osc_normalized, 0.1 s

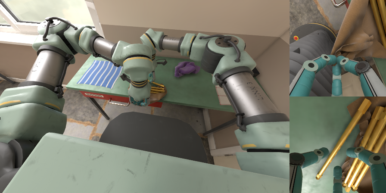R 549 68 782, 0 1 -100, -96 28 0, 40, tips 0 -28 147, 24 14 146, -24 14 146. L 328 73 838, 3 1 -100, 100 0 3, 1, tips 0 6 148, 9 -6 147, -8 -7 147. Base. Head 10 56. Camera 96 13 1243, 55 10 -83, 17 -99 0

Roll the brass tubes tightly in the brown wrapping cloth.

[0.000, 0.000, -0.038, 0.000, 0.000, 0.000, 0.44, 0.000, 0.000, 0.000, 0.000, 0.000, 0.000, 0.000, 0.000, 0.000, 0.000, 0.000, 0.000, 0.000, 0.000, 0.000, 0.37, 0.000, 0.000, 0.000, 0.000, 0.000, 0.000, 0.000, 0.000, 0.000, 0.000, 0.000, 0.000, 0.000, 0.000]
